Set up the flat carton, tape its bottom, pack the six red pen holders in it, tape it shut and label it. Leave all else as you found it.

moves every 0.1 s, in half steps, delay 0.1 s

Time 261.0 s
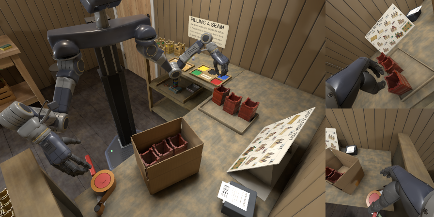C543 R421641346537586536550514415096t515488623i521606624m504607625r487607622l471605602e371651398 L589661503518598493443516581016t515469624i524437625m506438625r490460566l479461560e516671535

hold
hold
hold
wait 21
L497514502
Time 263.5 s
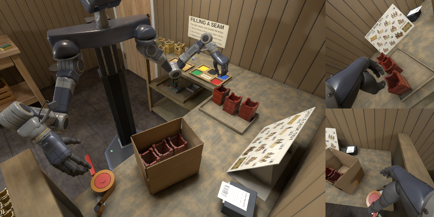C543 R421641346537586536550514415096t515488623i521606624m504607625r487607622l471605602e371651398 L589661502518598493443516581016t515469624i524437625m506438625r490460566l479461560e516671535

L497532502e483520480
L498552501e475530468
L498568501500502500500e468534461
L498572504e466532462
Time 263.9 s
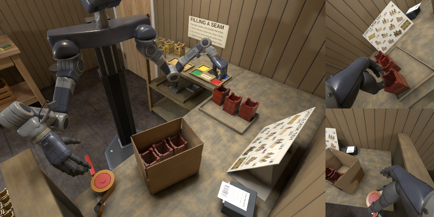C543 R421641346537586536550514415096t515488623i521606624m504607625r487607622l471605602e371651398 L588672503517598493444516581016t515469624i524437625m506438625r490460566l479461560e511676529

L498568504
L498558504
L497546502
L498538501
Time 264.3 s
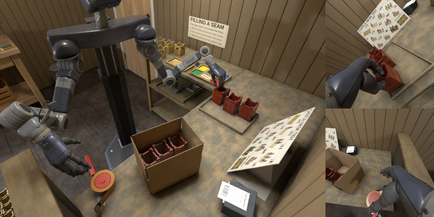C543 R421641346537586536550514415096t515488623i521606624m504607625r487607622l471605602e371651398 L588685503517598493444516581016t515469624i524437625m506438625r490460566l479461560e505681525

L498530501
L498522501500502500500e493508483
L498514501e497506482
L498506501
